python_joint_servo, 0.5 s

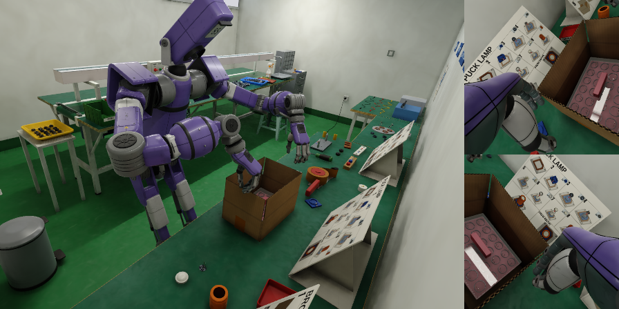R joints 90 42 -73 117 56 -82 53, 467 -79 1022, -12 -5 -99, 94 33 -13, 0, tips 15 37 124, 21 51 125, 4 51 125, -13 53 122. L joints 64 55 -34 107 69 -82 3, 491 245 1028, -11 7 -99, -83 54 13, 57, tips 15 -13 124, 21 -85 125, 4 -85 125, -13 -91 122. Torso joints 486. Base. Camera 846 -718 1522, -50 73 -46, 79 60 8
right.servo_j([1.575, 0.730, -1.276, 2.041, 0.982, -1.431, 0.917])
right.gripper.move(0.000)
right.move_thumb(0.015, 0.037, 0.124)
right.move_index(0.021, 0.051, 0.125)
right.move_middle(0.004, 0.051, 0.125)
right.move_ring(-0.013, 0.053, 0.122)
left.servo_j([1.115, 0.962, -0.601, 1.870, 1.201, -1.426, 0.055])
left.gripper.move(0.057)
left.move_thumb(0.015, -0.013, 0.124)
left.move_index(0.021, -0.085, 0.125)
left.move_middle(0.004, -0.085, 0.125)
left.move_ring(-0.013, -0.091, 0.122)
torso.move(0.486)
base.move(0.000, 0.000, 0.000)

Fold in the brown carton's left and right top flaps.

right.servo_j([1.485, 0.672, -1.324, 1.976, 0.877, -1.359, 0.904])
right.move_thumb(0.017, 0.058, 0.117)
right.move_index(0.020, 0.040, 0.121)
right.move_middle(0.005, 0.045, 0.123)
right.move_ring(-0.013, 0.051, 0.122)
left.servo_j([1.042, 0.878, -0.675, 1.874, 1.073, -1.356, 0.094])
left.gripper.move(0.042)
left.move_thumb(0.015, -0.019, 0.124)
left.move_index(0.021, -0.075, 0.125)
left.move_middle(0.004, -0.075, 0.125)
left.move_ring(-0.013, -0.081, 0.122)
